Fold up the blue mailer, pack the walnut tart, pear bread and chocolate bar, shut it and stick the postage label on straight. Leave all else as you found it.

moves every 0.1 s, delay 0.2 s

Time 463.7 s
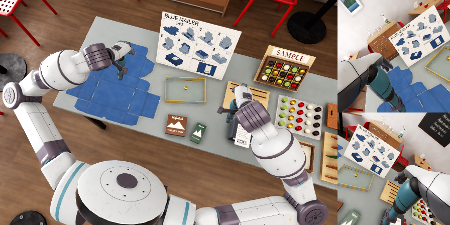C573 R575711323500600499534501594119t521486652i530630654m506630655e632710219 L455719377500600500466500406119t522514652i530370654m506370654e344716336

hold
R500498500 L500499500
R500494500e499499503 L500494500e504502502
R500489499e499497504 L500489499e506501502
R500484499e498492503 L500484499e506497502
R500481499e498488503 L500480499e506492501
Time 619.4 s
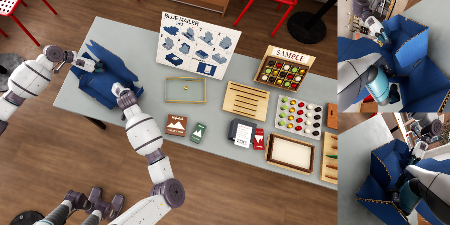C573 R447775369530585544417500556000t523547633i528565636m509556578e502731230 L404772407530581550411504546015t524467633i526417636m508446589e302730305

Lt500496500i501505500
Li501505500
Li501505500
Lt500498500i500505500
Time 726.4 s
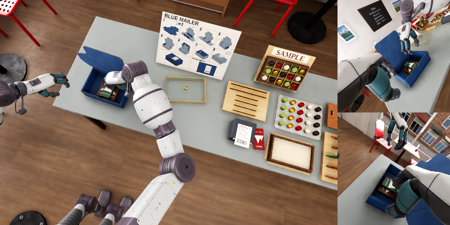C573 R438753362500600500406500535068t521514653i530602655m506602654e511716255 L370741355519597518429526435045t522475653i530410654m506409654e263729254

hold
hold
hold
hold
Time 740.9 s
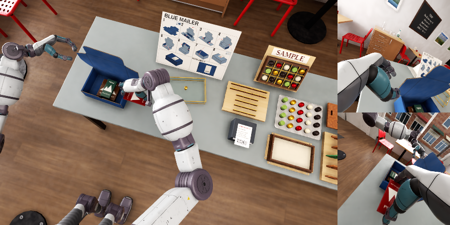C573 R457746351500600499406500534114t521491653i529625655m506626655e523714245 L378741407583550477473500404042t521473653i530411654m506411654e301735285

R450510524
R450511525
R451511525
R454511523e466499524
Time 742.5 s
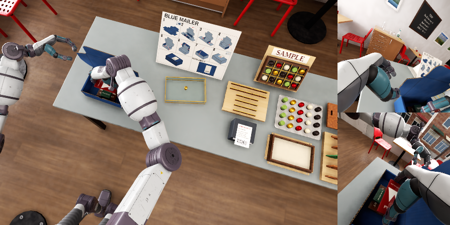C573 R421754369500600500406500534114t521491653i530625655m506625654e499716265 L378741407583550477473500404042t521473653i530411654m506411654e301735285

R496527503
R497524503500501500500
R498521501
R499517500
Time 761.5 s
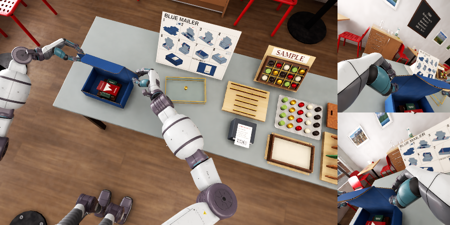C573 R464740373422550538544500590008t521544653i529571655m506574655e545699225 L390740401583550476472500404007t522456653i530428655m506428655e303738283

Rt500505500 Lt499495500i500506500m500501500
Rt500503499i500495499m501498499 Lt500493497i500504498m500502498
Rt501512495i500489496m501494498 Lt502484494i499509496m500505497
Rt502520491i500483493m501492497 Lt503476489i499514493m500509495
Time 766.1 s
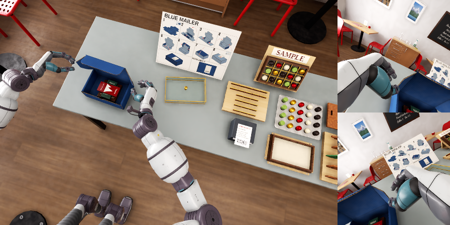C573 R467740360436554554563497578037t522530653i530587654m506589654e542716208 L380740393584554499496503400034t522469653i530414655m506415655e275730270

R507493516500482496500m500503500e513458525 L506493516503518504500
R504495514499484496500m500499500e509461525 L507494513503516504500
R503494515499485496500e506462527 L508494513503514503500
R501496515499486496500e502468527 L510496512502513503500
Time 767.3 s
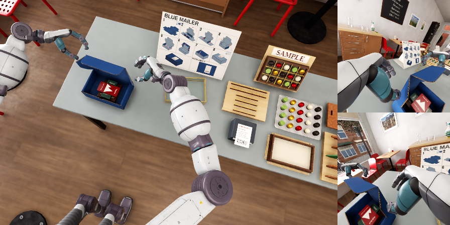C573 R466734379427568503498493600052t522522653i530594654m506595654e539694240 L394734406558568455433508426052t522478653i530406655m506406655e307713307

hold
hold
L501502501
R501503502 L501502501
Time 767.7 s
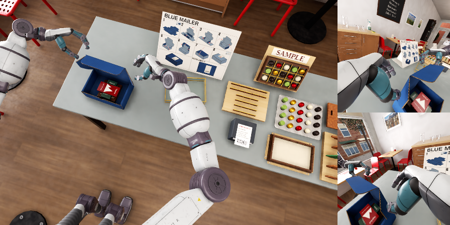C573 R466733378427568503497492600052t522522653i530594654m506595654e539694240 L393734405557568455432508427052t522478653i530406655m506406655e307713307

L501501500
hold
L500500500
hold
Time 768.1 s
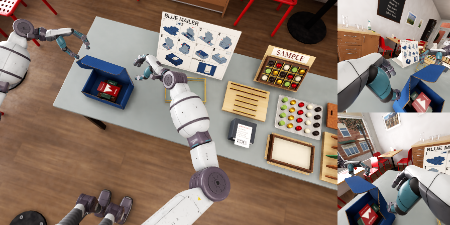C573 R466734379427568503498492600052t522522653i530594654m506595654e539694240 L394735406557568455432508427052t522478653i530406655m506406655e307714307

hold
R493501501 L506500497
R485500502501500500500 L513500494
R482500499 L514500490501501499500
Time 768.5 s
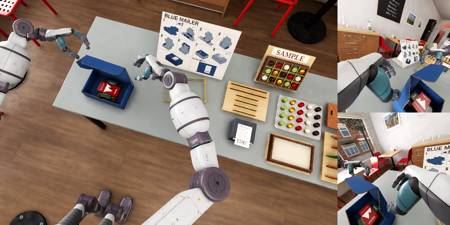C573 R465734379427568503498492600052t522522653i530594654m506595654e539694240 L394735406557568455432508427052t522478653i530406655m506406655e307714307

R485500496 L509500488
R487500494 L506500487
R486500494 L507500487
R486500495501501500500e502496500 L508500488
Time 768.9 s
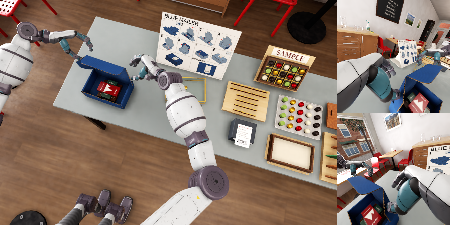C573 R459734378427568504497491600052t521522653i530594654m506595654e538694241 L398735402557568455432509427052t521478653i530406655m506406655e306717304

R485501495e502496500 L508501487501500499500
R487502492503500500500t501500501e503500496 L506502485503500498500
R487503488505500500500e504503492 L502503483504500497500
R490505485508500499500t502500501e506505487 L498505482506500496500
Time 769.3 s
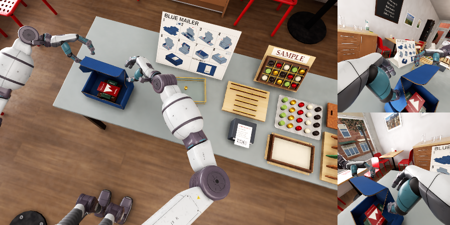C573 R453735376427568506498489599053t520522653i530594654m506595654e539694240 L402735395558569456432511428052t520478653i530406655m506406655e304720301

R491506482509500499500e507507484 L495506481507500495500
R492510481509499500500e507510482 L494509481507500494500t502500501
R493510482509499500500t502500500e505512482 L494510481507501494500
R495508488506500500500t502500500 L496508487505501496500t503500501
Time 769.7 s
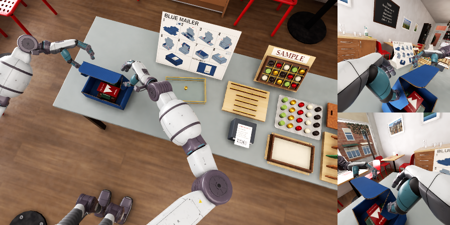C573 R450737370428569513497479598053t520522654i530594654m506595654e542696234 L400737389562569462433521429052t520478653i530406655m506406655e298727292

R498503495503500500500 L498504495502500498500
Ri499499500 L500501500t502500500
hold
Rt501501499
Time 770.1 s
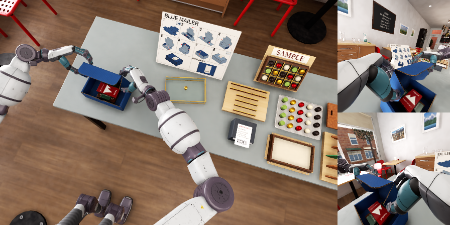C573 R448739366429568518496471596053t522521654i530595654m506595654e543698231 L399739385565568466433529431052t522479654i530406655m506406655e296730288

L500501499t501499499
R498504495500501500500 L499504495t500499499
R497509489t500501500i500499501 L498509489500501499500
R496513485504501500500t500502500i500499500 L496513485503502497500
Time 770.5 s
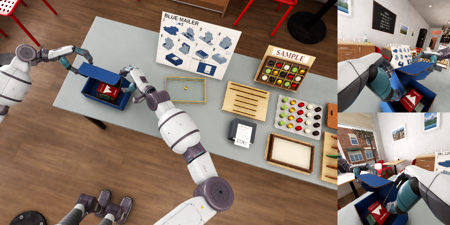C573 R448739366429568517497472596053t522521653i529595654m506595654e543698230 L399739385565568465433528431051t522478653i530406655m506406655e295730287

R494514484507500500500t500505500i500496500m500499500 L495514485506502495500t500501500
R494516485509499500500t500505500 L495515486507501494500e495515480
R494515487510498500500t500504500m500498500 L495517488507501494500
R495517489510498500500t501502500m500499500 L495518489507502494500
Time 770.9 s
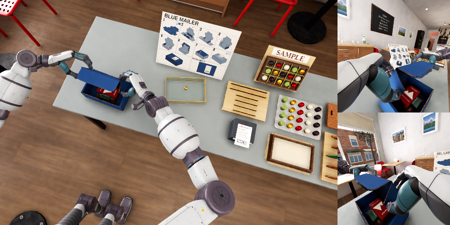C573 R446744360429567522497465594051t521523653i530595655m506594654e544702225 L397745379567567468433535434052t521478653i530405655m506406655e293735280

R495518491510498500500t501501500i500498500 L497519490508502494500
R496519492510497500500t502501500m500500501 L498520492507502494500t501500501i500502500
R497519493510497501500 L498521493506502494500t501500501
R498513495507498501500t503502500i500500499 L499515495504502495500
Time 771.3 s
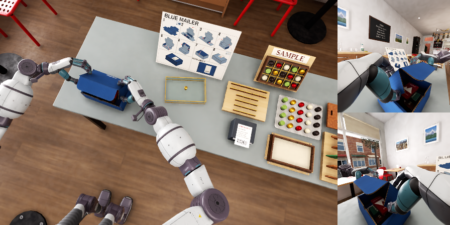C573 R444752356429563531494451587052t520521653i530594655m506594654e537720215 L395752375573563474436550441054t521479653i530405655m506404655e295742273

Rt501501500 Li500502500m499503500
Rm500498499
Lm499505499
Ri500499501 L501505500499500501500t499503500i500502499m500504499
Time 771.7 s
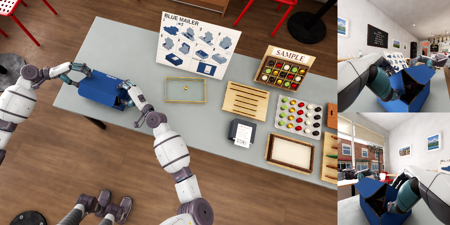C573 R444755355428561534493445583052t521523653i530595654m506596655e530730210 L394755374576561476438555444053t523477654i530405655m506403655e297744271

R500501500496500499500t501502500 L499501499496501506500t499507500i500498499m500500499
R501498498492499498500i500497500m500497500 L496496499492503511500t499512499i500493499m500496499
R503496497490498498500 L496491512488501513500t499514500i500492500m499496500
R504495496490498498500i500499500 L499488529486497511500t500507500i500494501m499497500
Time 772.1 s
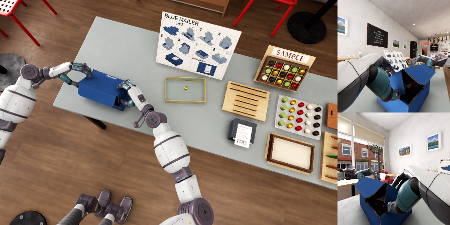C573 R444754354429563530492449586052t521523653i530594655m506597655e534725212 L393754373570565471433547443061t522482653i530402654m506400654e294741274

R503496497493499498500t500497500i500501500e515470512 L503485536485494510500t500501500i500498500m500498500
L505484533485493510500t500497500i500501500
L507485528485492510500i500501500
Rt500499500m500497499 L509488523485492509500
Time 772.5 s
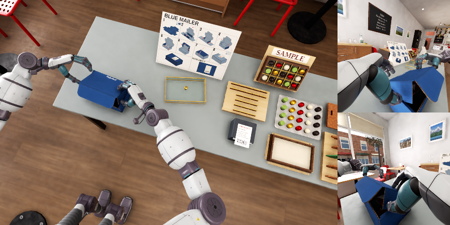C573 R445753353429567523489458590051t522523653i530593655m506596655e540714217 L394750384563568462431526433072t521489653i530397654m505397654e296730288

L514492518485493508500
L518496514484494508500
Rm500496499 L522503507484494508500
R501501500 L525506502484494508500
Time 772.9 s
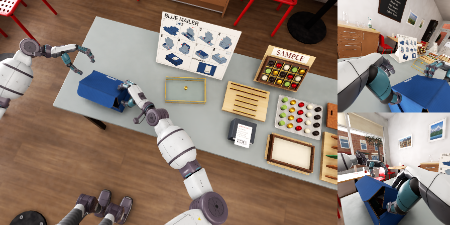C573 R445753353429567523489458590053t521522653i530594654m506596654e540714217 L398745392559566452436501423070t521487653i530397655m506397654e302722298

Rm500496499 L527510497484494508500
Rm500495499 L528512495483494507500e517494512
L527515492483494506500
L524516490484494505500
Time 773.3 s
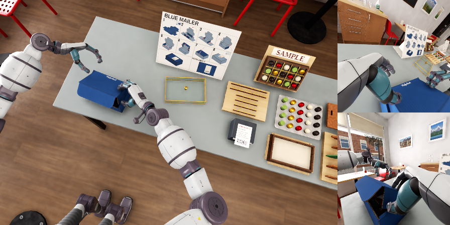C573 R445753353429567523489457590053t521522653i530594654m506596654e540714216 L410749392556558440445472421070t521487653i530397655m506397654e310719304

Rm499495500 L524514488488492503500
L523512487492491500500
Rm499495500 L518511488493490499500
L511511490492491499500
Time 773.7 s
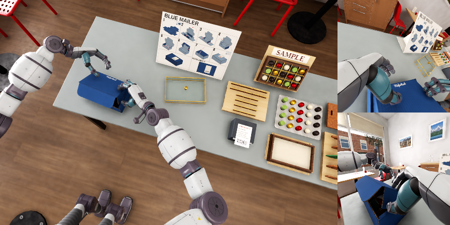C573 R445753353429567523489457590052t521522653i530594654m506595655e540714216 L420754387560549436455455423069t521487653i530397655m506397654e314721304

Rm500495499 L504512493488492499500
L500513494485494500500
L498510496488497501500
Rm500496499
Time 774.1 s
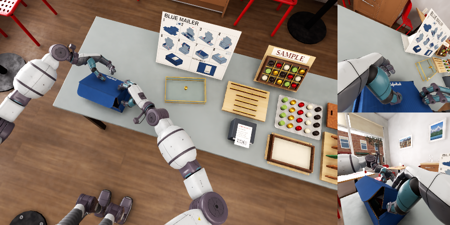C573 R445753353429567523489457590052t521522653i530594654m505594655e540714216 L423758384567539437463444426070t522487653i530397655m506397654e314725301

L500501499499500500500
Rm500497499 Lt498499500
hold
Rt500501500i500499500
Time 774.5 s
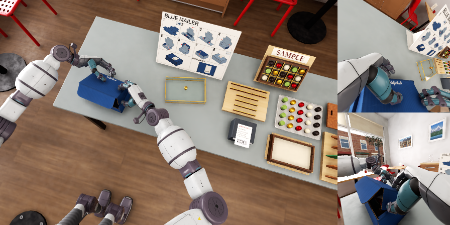C573 R445753353429567523489458590051t521522653i530594654m506593654e540714216 L423759383568535435465438430069t522487653i530397655m506397654e315725301

R508494496t500504500i500496500m500499500 L500500499501501500500t498499500
R517485492t500505500m501500500 L501500498502502500500
R517483491500501498500t500505500i500496500m500501500 Lt497499499
R509486491501503497500t500504500i500496500 L501500498501501500500
R505491492501504497500t500504500i500496500 Lt496500500
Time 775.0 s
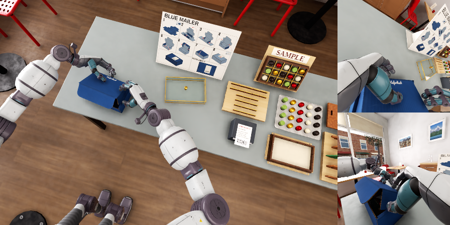C573 R450749351430567523489458590045t522525653i530590654m506592654e544710213 L423759382567536435464439430069t523486653i530397655m506397654e315725301

R504491493501505497500t500504500i500496500e513479495 L500501499501501500500
R502490492502504497500t500504500i500496500e507494490 Lt496501500
R502489491502504497500t500504500i500496500e500510484 L501501498501501500500
R501489489502505496500t500504500i500496500e494523478 Lt495501500
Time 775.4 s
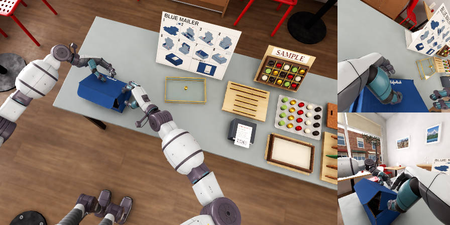C573 R452744347435570529493456589038t522530653i530585654m506593654e549702211 L423759382566536434463439430068t523486653i530397655m506397654e315725302

R500486487503507494500t500504500i500496500e490532473 L501500497501501500500
R497484484504508493500t500504500i500496500e488533472 L500500498502502500500
R493483483505509493500t500503500i500496500e486532475 L500500498
R483482481506511492500t500503500i500496500 L500499499
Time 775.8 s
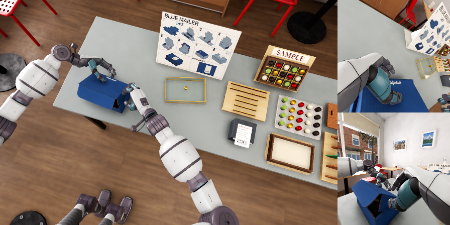C573 R452740343441573536497454589032t522535653i530581654m506593654e546713200 L424759381565536433462440430069t521487653i530397655m506397654e316725302

R473485478507513490500t499504500i500496500
R465487478507514489500i500496500
R462489480507515489500t500504500i500495500
R459493484507515489500t500504500i500495500 Lt498501499
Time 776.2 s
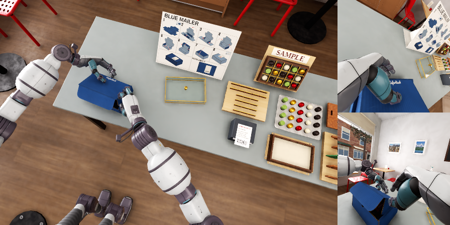C573 R445733335457576550505447585025t521539653i530576654m506593654e532733193 L424759381564537433461440430069t521486654i530397655m506397654e316725302

R457499489507515488500t500504500i500495500e431553505
R456505496507515488500t500504500i500495500e426547508
R457512503507515488500t500504500i500495500e423542507 Lt498501500
R459518510507514488500t500504500i500495500e423535506
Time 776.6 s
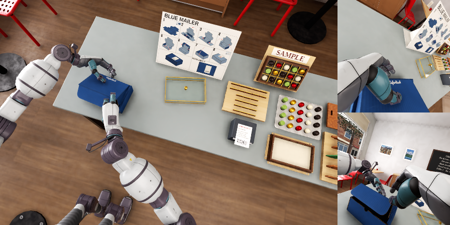C573 R430731330481575564513438577018t521543653i530570655m506593654e505754195 L424759381564537433461440430069t521487653i530397655m506397654e315725302

R461522514507514488500t500504500e427527506
R462523517507514488500t500504500e436518510 Lt498501500
R463523516506514489500t500504500e447511515
R474516511504509493500t500502499i500497499m500499500e467505513 Lt499501500
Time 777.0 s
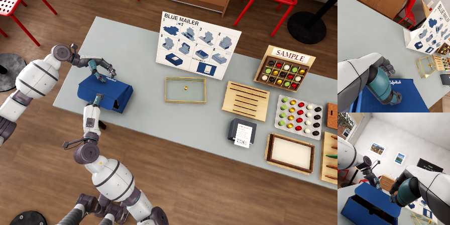C573 R415737334507569572518428567011t521548653i530565655m506593654e476766198 L424759381564537433461440430069t521487653i530397655m506397654e315725302

Rt501509496i500492497m500496499
R499501500500500499500t500502500i500499500m500498501
Rm500496500
Rm500496501
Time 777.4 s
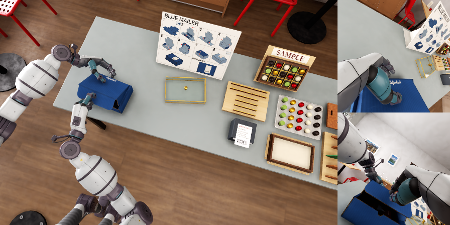C573 R407742338521565573518424562007t521550653i530564655m506591654e467767201 L423759381565537433461440430069t521487653i530397655m506397654e315725302

R499500501500500500500m500495500
R499500501m500495500 L499500499
Rm500495500
Rm500495500 Lt499500500
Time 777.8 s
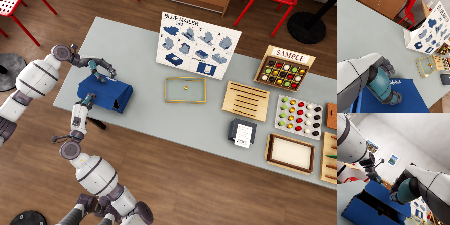C573 R407742338521565573518424562005t521550654i530566655m506585655e467767202 L423759381564537433461441430069t521487653i530397655m506397654e315725301

Rm500495500
Rm500495500 L500500500
Rm500495500
Rm500493500
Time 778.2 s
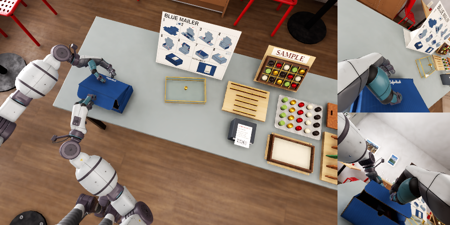C573 R407742338521565573518424562002t521550654i530566655m506579655e467767202 L423759381564537433461441430069t521487653i530397655m506397654e315725301

Rm500493500
Rm500493500
hold
hold
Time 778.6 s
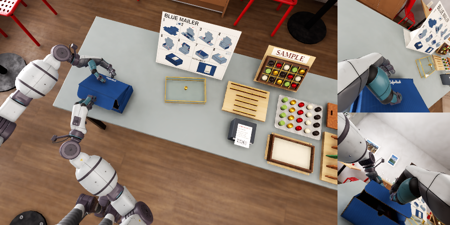C573 R407742338521565573518424562000t521550654i530566655m506572655e467767202 L423759381564537433461441430069t521487653i530397655m506397654e315725301

hold
Lt500500501
hold
hold
hold
Lt500500499
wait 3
Lt499500500
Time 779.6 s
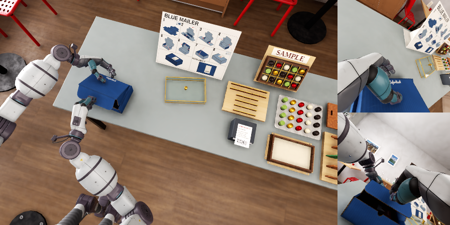C573 R407742338521565573518424562000t521550654i530566655m506569655e467767202 L423759381564537433461441430069t522487653i530397655m506397654e315725301

R499499499
hold
Lt499499500
hold
hold
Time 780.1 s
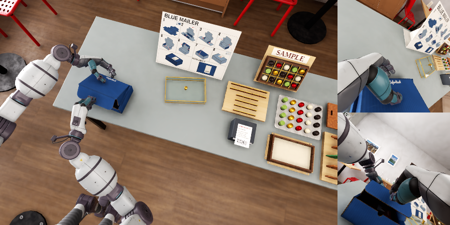C573 R407742338521565573518424562000t521550654i530566655m506569655e467767201 L423759381564537433461441430069t522487653i530397655m506397654e315725301

R495504504500499500500 L499499498
R490508508 L499498497
R492512510 L499497497
R498514508 L499497498
R503514507
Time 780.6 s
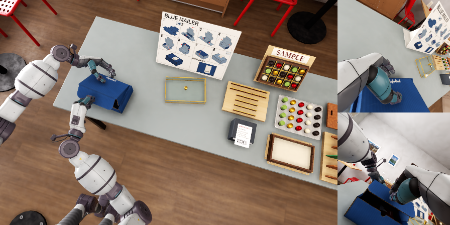C573 R404746341521565573517424562000t521550654i530566655m506569655e465767203 L423758380565537433461441429068t521486653i530397655m506397654e314725301

R504513507
R504512509e506498504 Lt500501500
R504511510 L500500500
R505510511
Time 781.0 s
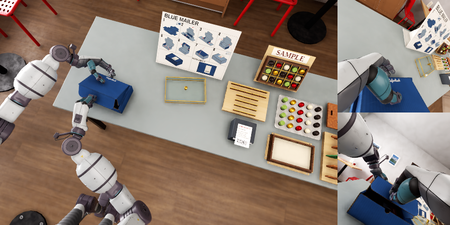C573 R405750344520565573517424562000t521550654i530566655m506569655e466767203 L423757380564537433461441429068t521486653i530397655m506397654e314725301

R505508511
R505505511
R505504511
R504503510m500503501
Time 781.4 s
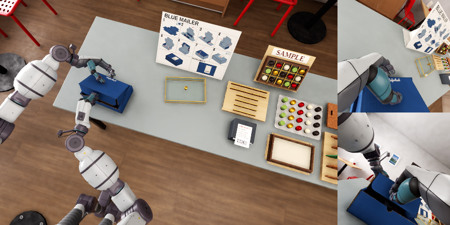C573 R407753348521565573517424562000t521550654i530566655m506567654e467766205 L423757380565537433461441429069t522487653i530397655m506396654e313725301

R504503509m500505502 Lm500503500
Rm500508504
Rm500510505 Lm500505500
Rm500512505 Lt497501500
